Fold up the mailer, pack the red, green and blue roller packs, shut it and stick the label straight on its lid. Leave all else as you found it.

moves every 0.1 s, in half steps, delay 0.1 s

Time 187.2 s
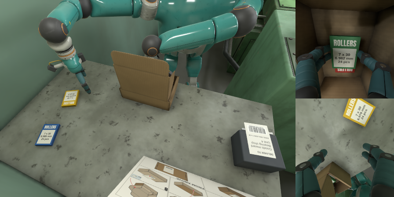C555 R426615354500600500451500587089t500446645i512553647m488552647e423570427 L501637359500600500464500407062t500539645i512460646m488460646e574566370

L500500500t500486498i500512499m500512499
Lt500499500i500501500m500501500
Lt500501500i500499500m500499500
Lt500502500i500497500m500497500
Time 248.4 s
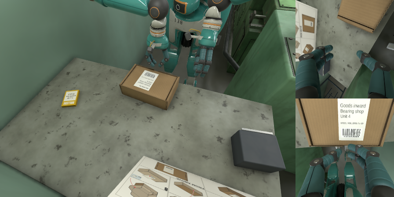C555 R504615378499600498408500540014t500484646i512516647m488515647e443550419 L546604354482588457507545589059t500539645i512463647m488463647e621518366

R466504473
hold
R498502498500500500500
hold
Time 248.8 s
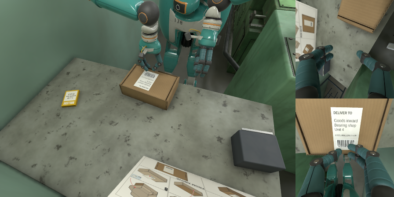C555 R498616374500600499408500539014t500484646i512516647m488515647e441550421 L546604354482588457507545589059t500539645i512463647m488463647e621518366

hold
hold
R502512506500504500500
R503524510500506500500
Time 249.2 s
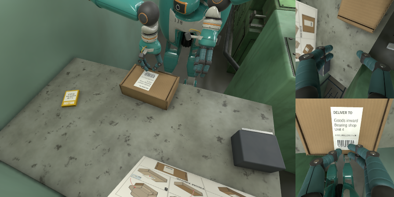C555 R498616374500600500408500540014t500484646i512516647m488515647e441550421 L546604354482588457507545589059t500539645i512463647m488463647e621518366

R505530512500508500500
R505528510500508500500e500508498
R502518506
hold
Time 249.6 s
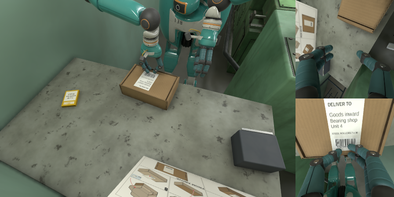C555 R499623376500600500411500545014t500484646i512516647m488515647e441553421 L546604354482588457507545589059t500539645i512463647m488463647e621518366

hold
hold
hold
R500506500
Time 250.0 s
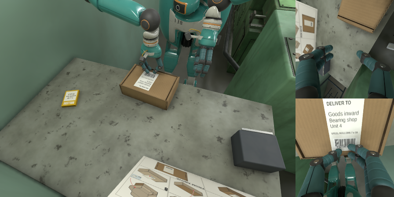C555 R499623376500600500411500545014t500484646i512516647m488515647e441553421 L546604354482588457507545589059t500539645i512463647m488463647e621518366

R500510500
R502512500i500499500
R502514500
Ri500499500
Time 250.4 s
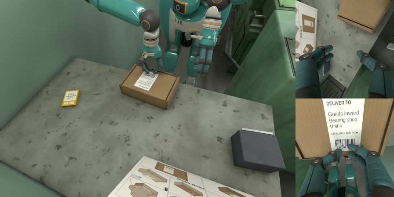C555 R499623376500600499411500545014t500485645i512516647m488515647e441553421 L546604354482588456507545589059t500539645i512463647m488463647e621518366

R500512500t500494500i500503500m500504500
Rt500484500i500513500m500513500
R500510500t500480500i500517500m500513500
Rt500480500i500518500m500512500
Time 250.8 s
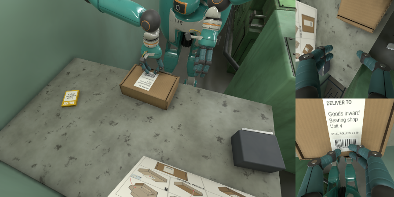C555 R500623376500600499411500545024t500479644i512519645m488521646e441553421 L546604354482588457507545589059t500539645i512463647m488463647e621518366

Rt500484501i500516501m500509501
R498510502i500512501m500507500
Rt500500501i500506502m500503501
R496512502t500515498i500493500m500493499
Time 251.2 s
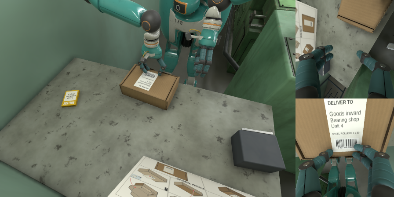C555 R500624376500600499411500545051t500461645i512531645m488528646e441554421 L546604354482588457507545589059t500539645i512463647m488463647e621518366

Rt500527493i500482497m500482495
Rt500534489i500476494m500477493
R498510500t500523492i500479495m500486495
R495508486t500484506i500511505m500516505
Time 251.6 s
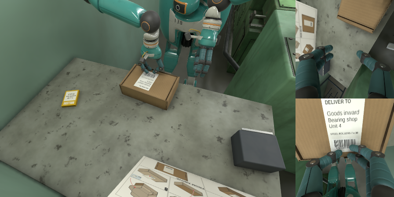C555 R499625376500600500411500545005t500490638i512514641m488510641e441554421 L546604354482588457507545589059t500539645i512463647m488463647e621518366

R490504475t500477509i500521507
R486508471i500526508m500521506
R481516469t500486504i500522505m500515503
R477518468t500489502i500519503m500512502
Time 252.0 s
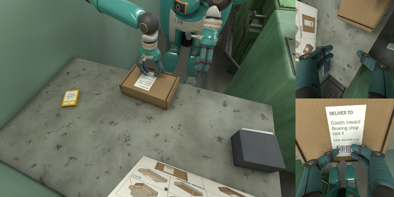C555 R498623372500600499411501545033t500475644i512524645m488525646e442554420 L546604355482588456507545589059t500539645i512463647m488463647e621518366

R477518468t500491502i500517503m500510502
R477516468t500495501
R477514466m500505501
R477514466t500499500i500508502m500502500
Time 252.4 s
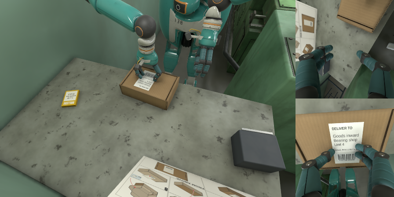C555 R495623365500600500411500545052t500466646i512535647m488534647e444554419 L546604354482588457507545589059t500539645i512463647m488463647e621518366

R477512468t500509498i500496500m500493499
R479512468t500522494i500482497m500482496
R481512469t500531488i500472493m500474493
R486512481t500527490i500477495m500482495
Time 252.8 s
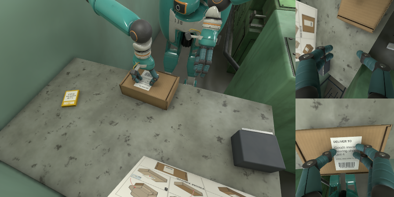C555 R491623358500600500411500545036t500474644i512530645m488524645e446554417 L546604354482588457507545589059t500539645i512463647m488463647e621518366

Rt500509497i500488498m500492498
R500502500t500477509i500516506m500516505
Ri500521507
Ri500523506m500517504
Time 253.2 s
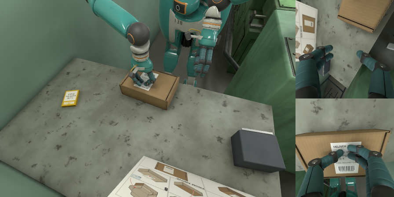C555 R490623357500600499411500545018t500483642i512518644m488518644e446555416 L546604354482588456507545589059t500539645i512463647m488463647e621518366

Rt500489502i500519503m500512502
Rt500492501i500516502m500508501
R496498502t500493501i500514502m500506501
R496478502t500497500
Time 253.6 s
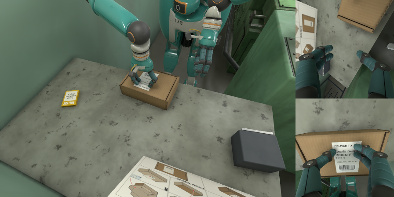C555 R490622356500600499411500545046t500468646i512531646m488531647e446554416 L546604354482588457507545589059t500539645i512463647m488463647e621518366

R491450509t500502500m500499500
R483432517500502498500t500501499i500502499m500499499
R463438537500506496500t500505499i500494498m500496499
R443456557500508496500t500497500i500494499m500502500
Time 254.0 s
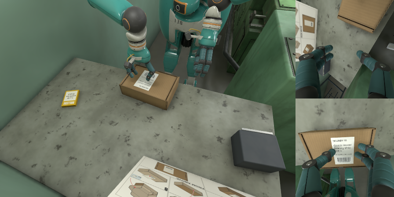C555 R487611359501600499411501546051t500468645i512541648m488532647e444549419 L546604354482588456507545589059t500539645i512463647m488463647e621518366

R431464568500510494500
R432466570500510494500t500495500m500503500
R431466568500510494500t500494500i500502500m500505500
R433468568500508494500i500503500
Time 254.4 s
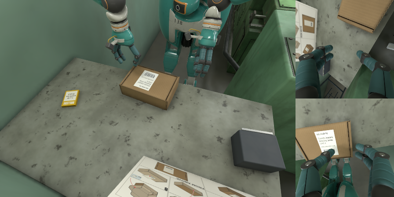C555 R473603374505600497415505552053t500465645i512535647m488534647e431544435 L546604354482588457507545589059t500539645i512463647m488463647e621518366

R441472561500508496500
R452476550500506496500e480474568
R470486531
hold
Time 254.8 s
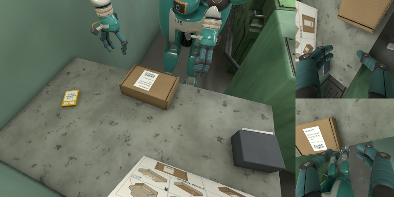C555 R461597386508600495418509556059t500461645i512538647m488538647e423539453 L546604354482588456507545589059t500539645i512463647m488463647e621518366

R498502500502502500500
R500502498
R500500500500500500500
hold
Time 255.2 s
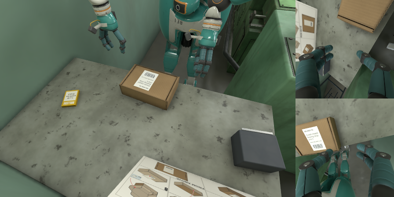C555 R460597386508600496418509557060t500461645i512538647m488538647e423538455 L546604354482588457507545589059t500539645i512463647m488463647e621518366

hold
hold
R527512492500496502500
R559524483502494504500t500504500i500496500m500496500
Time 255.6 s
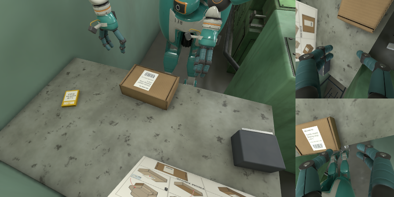C555 R461597386508600496418509557060t500461645i512538647m488538647e423538455 L546604354482588457507545589059t500539645i512463647m488463647e621518366

R584532475502490506500t500507499i500494499m500494499
R596534470502488506500t500503500i500497500m500497500
R602536471502488506500t500504500i500497500m500497500
R602538471500488506500t500513498i500490499m500490499
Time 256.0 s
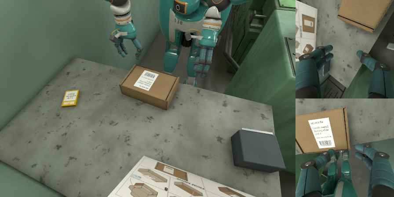C555 R480604381504600499413504550051t500466645i512534646m488534646e428542441 L546604354482588457507545589059t500539645i512463647m488463647e621518366

R592544474500490506500t500503500i500497500m500497500e556522421
R577550480500492504500t500510498i500491499m500492499e551522436
R547550488500494502500t500497501i500501500m500501500
R518550497t500497501
